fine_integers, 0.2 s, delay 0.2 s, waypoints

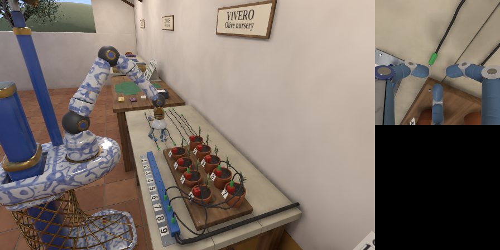R 467 49 62, -1 0 -100, 99 -15 -1, 30, tips 0 -23 133, 20 12 133, -20 12 133. Base. Camera 143 -928 680, 41 79 -45, 89 -45 3
46730,4900,6203,-23777,-20495,161,3028,0,-2310,13274,2009,1175,13278,-1976,1188,13281,0,0,0

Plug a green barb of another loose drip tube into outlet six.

46405,5929,1639,-23864,-20463,214,3022,0,-2392,13280,2032,1204,13288,-2037,1090,13283,4,-1,-2
